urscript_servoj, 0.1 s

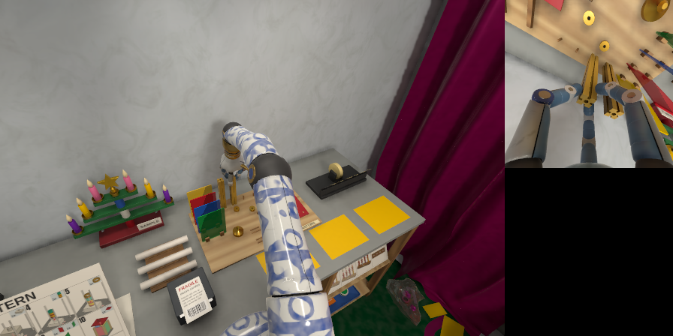R joints 21 66 20 47 -18 58 -97, 728 -147 165, 20 0 -98, -1 100 0, 24, tips 0 -20 147, 17 10 147, -17 10 147. Torso joints 581. Base. Camera 16 113 858, 68 -34 -65, -45 -89 0
servoj([0.3699, 1.1505, 0.3530, 0.8166, -0.3187, 1.0168, -1.6934])
rq_move(213)
set_thumb([0.000, -0.020, 0.147])
set_index([0.017, 0.010, 0.147])
set_middle([-0.017, 0.010, 0.147])
set_torso([0.581])
set_base([0.000, 0.000, 0.0000])

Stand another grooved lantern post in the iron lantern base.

rq_move(241)
set_thumb([0.000, -0.013, 0.143])
set_index([0.007, 0.004, 0.141])
set_middle([-0.007, 0.004, 0.141])
set_base([0.000, 0.000, -0.0001])
